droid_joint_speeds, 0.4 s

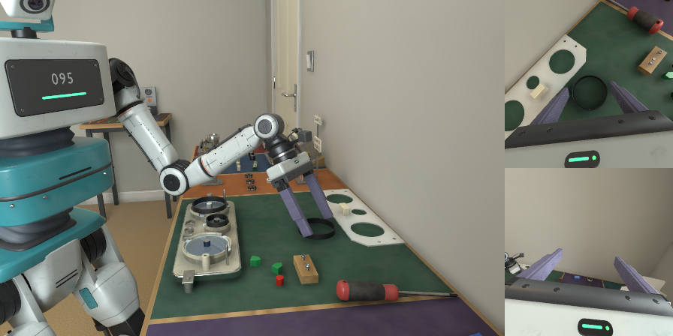R joints 41 53 26 139 -103 83 17, 428 -273 496, 91 41 -7, 42 -90 11, 128. L joints 28 4 4 96 12 -94 164, 600 250 24, 50 -13 -86, -26 -97 0, 101. Torso joints 336. Base. Camera 737 -504 395, -35 89 -29, 93 36 -3

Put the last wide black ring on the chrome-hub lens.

[0.00, 0.00, 0.00, 0.00, 0.00, 0.00, 0.00, 0.00, 0.02, -0.03, 0.01, 0.02, -0.03, -0.03, -0.04, 0.34, -0.001, 0.000, 0.000, 0.000]
